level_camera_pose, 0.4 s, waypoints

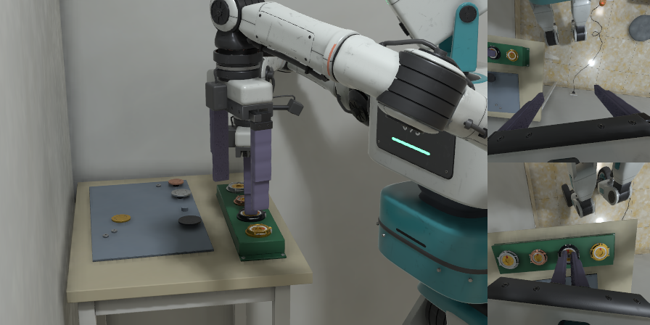R 10 562 1467, 0 100 0, -8 0 -100, 10. L -10 401 1130, 0 100 0, 42 0 -91, 128. Base. Camera 1414, 0 31 95, 100 1 0
R502640617500600500492500400010 L498600532500600500542500409128 B500500500

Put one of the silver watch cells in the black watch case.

R502640617500600500492500400016
